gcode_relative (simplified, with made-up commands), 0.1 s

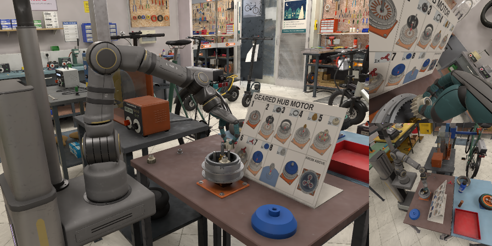R 431 -166 158, 0 -2 -100, 35 -94 2, 10, tips 13 27 104, 18 51 105, 3 49 105. Base. Camera -260 -860 520, 57 77 -29, 80 -60 -4

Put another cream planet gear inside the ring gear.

G91 G1 X0.2 Y-0.2 Z-3.3 A0.1 B0.0 C1.0 S0.1
